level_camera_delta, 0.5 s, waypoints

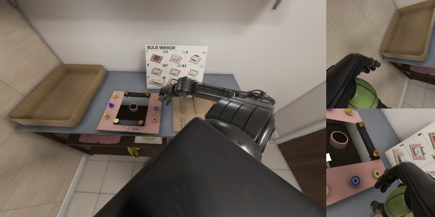R 14 513 410, -1 100 0, -57 -1 82, 24, tips 15 27 125, 23 67 125, 7 66 125, -10 40 66, -22 39 59. L -488 169 40, 0 100 0, 70 0 -72, 96, tips 15 12 123, 21 -106 124, 4 -106 125, -13 -107 122, -28 -104 102. Base. Head -44 55. Camera 619, 0 82 57, 100 0 0

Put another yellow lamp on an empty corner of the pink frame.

R700509491500504499500t500501501i500500500m500500500r500501499l501500499 L501500499500500500500 B500500500 E501500
